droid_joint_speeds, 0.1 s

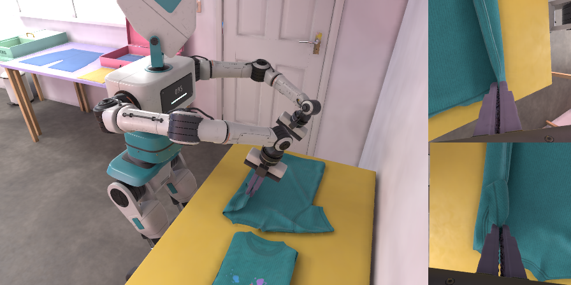R joints 102 9 -119 66 -54 83 -45, 474 -70 71, -31 -1 -95, 95 3 -31, 4. L joints 87 38 -102 67 -70 104 -59, 435 286 46, -53 -2 -85, -85 -4 53, 3. Torso joints 312. Base. Camera 752 -856 811, -40 74 -54, 88 47 -1

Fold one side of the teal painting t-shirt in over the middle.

[-0.15, -0.11, -0.01, -0.35, -0.03, 0.06, -0.19, 0.98, -0.07, -0.20, -0.02, -0.36, -0.02, 0.08, -0.23, 1.00, 0.000, 0.000, 0.000, 0.00]
